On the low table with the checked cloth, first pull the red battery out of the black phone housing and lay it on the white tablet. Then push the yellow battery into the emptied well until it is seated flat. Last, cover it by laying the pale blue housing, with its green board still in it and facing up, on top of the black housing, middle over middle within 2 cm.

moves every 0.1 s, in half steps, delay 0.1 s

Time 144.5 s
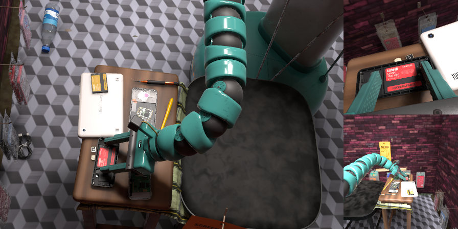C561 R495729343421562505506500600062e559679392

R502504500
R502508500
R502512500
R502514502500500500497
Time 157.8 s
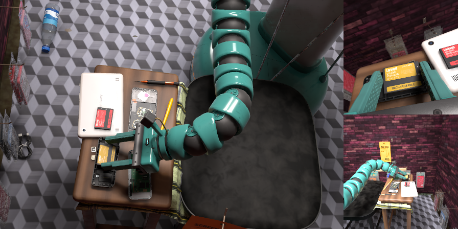C561 R495726343412547501506508600058e570702395

R502502500
R502500500
R504498500
hold
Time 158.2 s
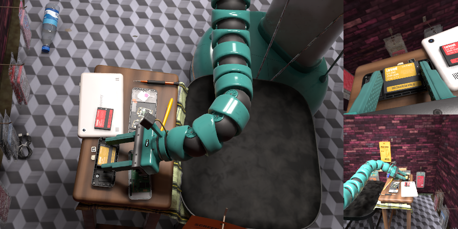C561 R495727343412547501506508599058e569703394

R504498500
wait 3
R502500502
hold
R502502502500502498500
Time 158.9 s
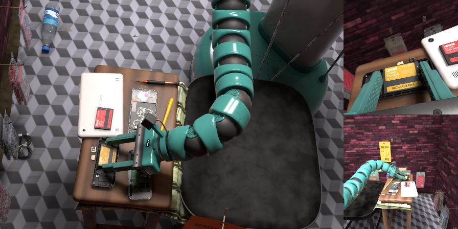C561 R496727343412547501506508599058e570703395

R502504500503502494500
R502502500503500492500
R502502502501500492500
R502502502501500494500
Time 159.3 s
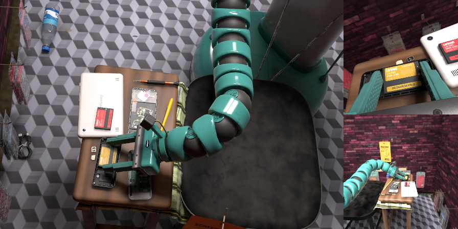C561 R496728343413549502507507600058e569701394

R502504500503500494500
R502504500503500492500
R502506502503500490500
R502506502503500490500
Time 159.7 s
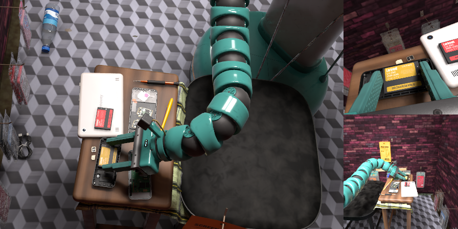C561 R496728343415553503507506600058e567698394

R502508502503500492500
R504508502503500492500
R504510502503500490500
R502510500503500490500
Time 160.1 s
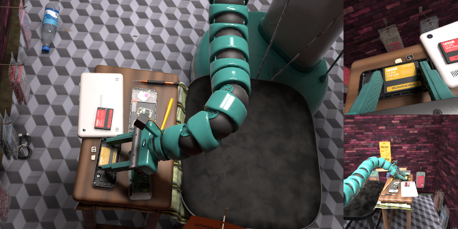C561 R496728343418557503507504600058e566695393

R500508500503500490500
R500508500503500490500
R502508502503500490500
R502508502
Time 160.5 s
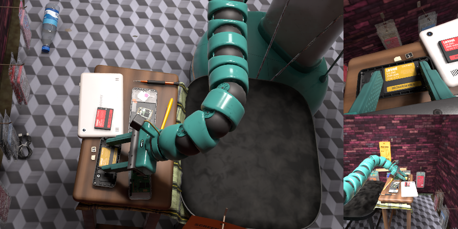C561 R496729343422562505507501600058e563691392

hold
hold
R502498500500500500500
hold
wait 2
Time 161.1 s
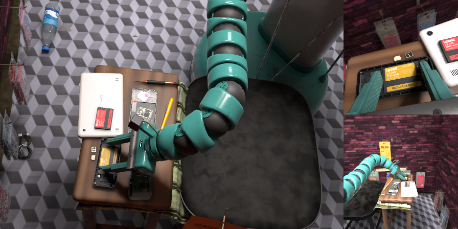C561 R496729343423564505507501600058e563690392

R500498502500500500506
hold
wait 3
R502496500
R502492500500500498500
